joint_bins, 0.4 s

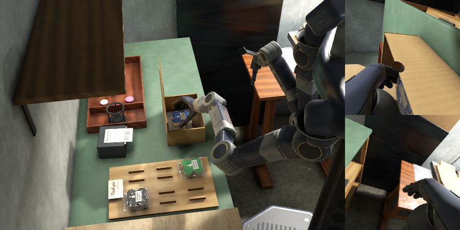R joints 42 -2 -13 139 -28 -105 45, 279 -399 163, 17 0 -99, 7 -100 1, 96, tips 15 -12 123, 21 106 124, 4 106 125, -13 107 122, -28 104 102. L joints -14 54 -74 59 6 -48 6, 561 -182 57, 62 22 -76, -34 94 0, 88, tips 15 4 124, 21 -99 125, 4 -99 126, -13 -94 122, -28 -95 107. Torso joints 609. Base. Camera 253 1030 1250, 20 -70 -69, -97 -23 -4

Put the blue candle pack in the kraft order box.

128 129 128 128 128 127 128 255 128 128 128 128 128 128 128 128 128 128 128 128 128 128 128 132 135 128 142 136 114 123 255 128 137 126 128 121 126 128 123 127 128 121 128 128 124 126 127 128 128 128
